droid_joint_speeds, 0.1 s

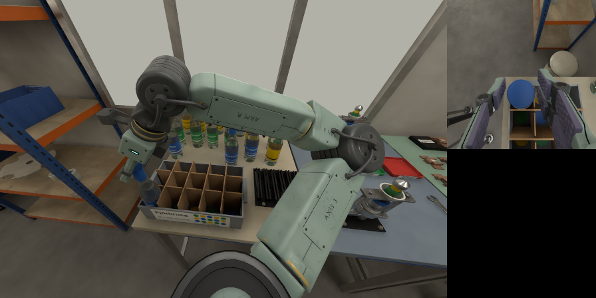R joints 44 104 -50 133 -57 73 11, 458 258 225, 0 57 -82, 100 -1 -1, 46. Torso joints 611. Base. Head 6 42. Camera 239 9 507, 74 8 -67, 11 -99 0

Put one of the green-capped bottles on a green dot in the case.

[-0.02, 0.05, 0.08, -0.09, 0.08, 0.06, -0.01, 0.62, 0.000, 0.000, 0.000, 0.00, 0.00, 0.00]
